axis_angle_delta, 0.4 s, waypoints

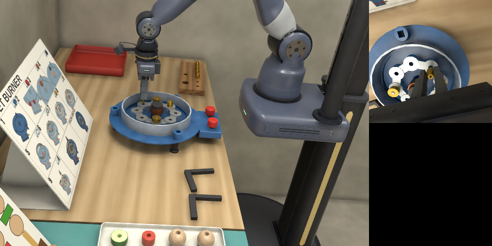R 502 47 108, 0 0 -100, 10 -99 0, 16. Base. Camera 486 1201 701, -9 -86 -51, -99 4 11

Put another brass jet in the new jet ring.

position: -0.1 0.0 -0.1; gripper: 0.0
base: 0.0 0.0 0.0
